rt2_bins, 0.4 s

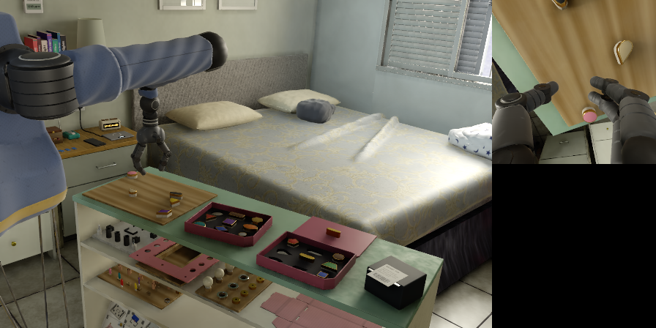R 775 105 82, 0 -1 -100, -87 49 0, 55, tips 0 -40 176, 15 38 178, -15 38 178. Base. Camera -597 -1172 798, 80 49 -35, 53 -84 5

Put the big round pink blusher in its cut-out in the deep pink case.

0 134 199 119 130 129 138 162 128 128 128 128 128 128 128 128 128 128 128 128
